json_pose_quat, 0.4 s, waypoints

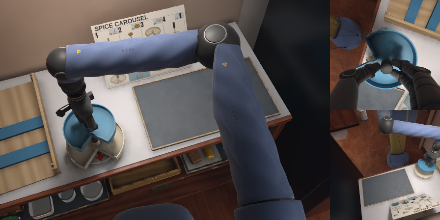R 723 187 223, 0 0 -100, 89 46 0, 26, tips 0 -23 177, 15 25 179, -15 25 178. Base. Camera 74 -7 1339, 50 -7 -86, -15 -99 0
{"arm": {"position": [0.723, 0.187, 0.223], "rotation": [0.001, -0.522, -0.853, -0.001], "gripper": 0.026, "thumb": [0.000, -0.023, 0.177], "index": [0.015, 0.025, 0.179], "middle": [-0.015, 0.025, 0.178]}, "base": [0.000, 0.000, 0.000]}

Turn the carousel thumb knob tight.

{"arm": {"position": [0.725, 0.184, 0.224], "rotation": [-0.002, -0.180, -0.984, -0.003], "gripper": 0.038, "thumb": [0.000, -0.030, 0.177], "index": [0.015, 0.029, 0.178], "middle": [-0.015, 0.031, 0.178]}, "base": [0.000, 0.000, 0.001]}
